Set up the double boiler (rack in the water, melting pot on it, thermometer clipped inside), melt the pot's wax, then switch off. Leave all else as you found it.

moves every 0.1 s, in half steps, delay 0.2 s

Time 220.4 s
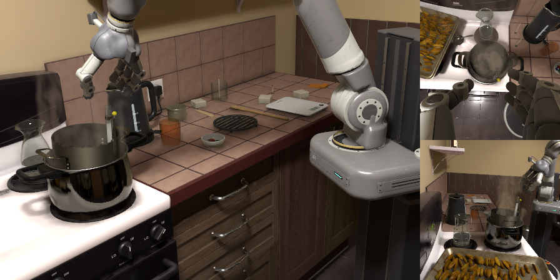C522 R433578539465587535571500570069t500453676i530545678m500546678r470545678e550517546

hold
hold
hold
hold
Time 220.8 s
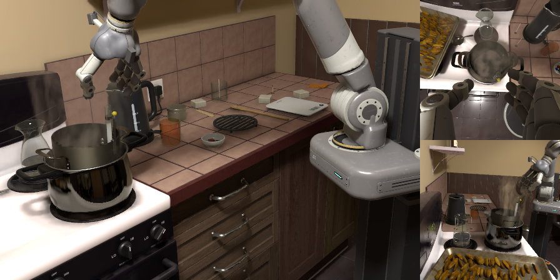C522 R433578539465587535571500570069t500453676i530545678m500546678r470545678e550517546

hold
hold
hold
hold
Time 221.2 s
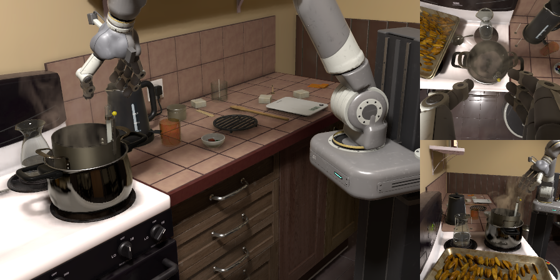C522 R433578539465587535571500570069t500453676i530545678m500546678r470545678e550517546

hold
hold
hold
hold
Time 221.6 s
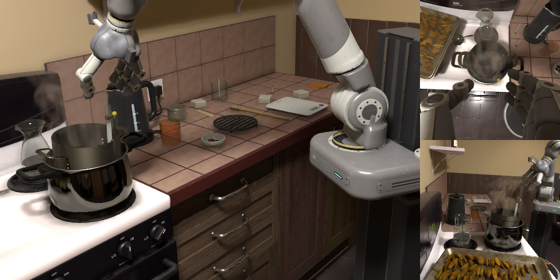C522 R433578539465587535571500570069t500453676i530545678m500546678r470545678e550517546

hold
hold
hold
hold
